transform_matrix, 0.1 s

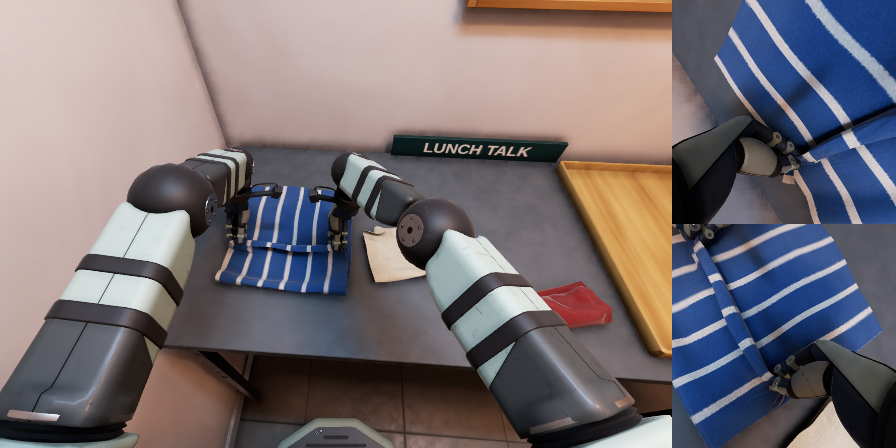R 538 -1 27, -70 5 -71, 70 20 -68, 0, tips 13 34 105, 21 43 106, 3 44 107, -10 39 103. L 560 231 24, -70 6 -72, -69 -32 65, 0, tips 12 -32 106, 20 -40 105, 4 -40 106, -11 -38 103. Base. Head 0 53. Camera 128 0 652, 61 0 -80, 0 -100 0
right matrix: -0.111 0.702 -0.704 0.538 0.978 0.205 0.050 -0.001 0.179 -0.682 -0.709 0.027; gripper: 0.000; thumb: 0.013 0.034 0.105; index: 0.021 0.043 0.106; middle: 0.003 0.044 0.107; ring: -0.010 0.039 0.103
left matrix: 0.187 -0.693 -0.696 0.560 -0.947 -0.316 0.060 0.231 -0.261 0.648 -0.716 0.024; gripper: 0.000; thumb: 0.012 -0.032 0.106; index: 0.020 -0.040 0.105; middle: 0.004 -0.040 0.106; ring: -0.011 -0.038 0.103
base: 0.000 0.000 0.000
head: -0.001 0.918

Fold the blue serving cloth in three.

right matrix: -0.111 0.702 -0.704 0.538 0.978 0.205 0.050 0.000 0.179 -0.682 -0.709 0.027; thumb: 0.014 0.049 0.100; index: 0.017 0.033 0.102; middle: 0.004 0.038 0.104; ring: -0.010 0.039 0.102
left matrix: 0.187 -0.693 -0.696 0.561 -0.947 -0.316 0.059 0.231 -0.261 0.648 -0.715 0.024; thumb: 0.014 -0.049 0.100; index: 0.017 -0.032 0.101; middle: 0.004 -0.036 0.103; ring: -0.011 -0.039 0.102
